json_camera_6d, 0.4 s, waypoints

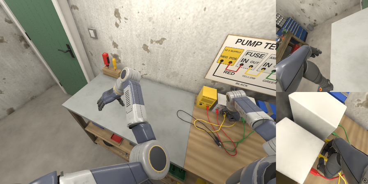R 593 162 756, -16 47 87, 90 43 -7, 0, tips 18 36 106, 19 57 107, 7 45 63, -10 43 56, -22 42 51. L -144 72 614, 1 69 72, 100 -3 2, 96, tips 15 12 123, 21 -106 124, 4 -106 125, -13 -107 122, -28 -104 102. Base. Camera 686, 0 -70 -72
{"right": {"position": [0.593, 0.162, 0.756], "rotation": [0.410, -0.769, 0.491, 0.898, 0.434, -0.070], "gripper": 0.000, "thumb": [0.018, 0.036, 0.106], "index": [0.019, 0.057, 0.107], "middle": [0.007, 0.045, 0.063], "ring": [-0.010, 0.043, 0.056], "little": [-0.022, 0.042, 0.051]}, "left": {"position": [-0.144, 0.072, 0.614], "rotation": [-0.034, -0.720, 0.693, 0.999, -0.030, 0.019], "gripper": 0.096, "thumb": [0.015, 0.012, 0.123], "index": [0.021, -0.106, 0.124], "middle": [0.004, -0.106, 0.125], "ring": [-0.013, -0.107, 0.122], "little": [-0.028, -0.104, 0.102]}, "base": [0.000, 0.000, 0.000]}

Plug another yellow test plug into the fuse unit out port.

{"right": {"position": [0.595, 0.152, 0.763], "rotation": [0.406, -0.769, 0.493, 0.899, 0.433, -0.065], "gripper": 0.000, "thumb": [0.022, 0.057, 0.092], "index": [0.023, 0.037, 0.093], "middle": [0.007, 0.044, 0.063], "ring": [-0.010, 0.042, 0.057], "little": [-0.022, 0.042, 0.050]}, "left": {"position": [-0.144, 0.072, 0.616], "rotation": [-0.035, -0.720, 0.693, 0.999, -0.030, 0.019], "gripper": 0.096, "thumb": [0.015, 0.012, 0.123], "index": [0.021, -0.106, 0.124], "middle": [0.004, -0.106, 0.125], "ring": [-0.013, -0.107, 0.122], "little": [-0.028, -0.104, 0.102]}, "base": [0.000, 0.000, 0.000]}
